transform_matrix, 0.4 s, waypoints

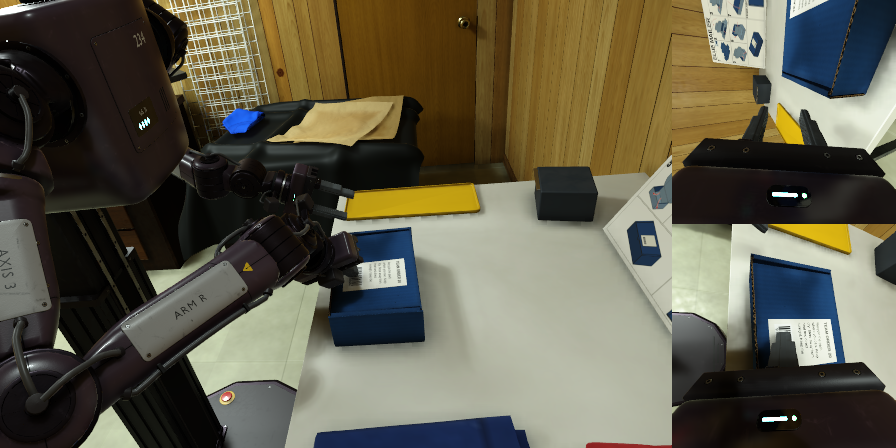R 396 -13 887, 32 58 -75, 92 -2 38, 0. L 382 161 923, 91 -1 -40, -40 1 -91, 45. Base. Camera 486 -655 1405, -13 83 -54, 99 6 -15
right matrix: -0.207 0.925 0.320 0.396 0.818 -0.016 0.575 -0.013 0.537 0.380 -0.753 0.887; gripper: 0.000
left matrix: -0.011 -0.404 0.915 0.382 -1.000 0.007 -0.009 0.161 -0.002 -0.915 -0.404 0.923; gripper: 0.045
base: 0.000 0.000 0.000

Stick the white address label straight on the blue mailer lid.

right matrix: -0.203 0.927 0.314 0.394 0.822 -0.013 0.570 -0.019 0.533 0.374 -0.759 0.887
left matrix: -0.011 -0.404 0.915 0.383 -1.000 0.007 -0.009 0.161 -0.002 -0.915 -0.404 0.922
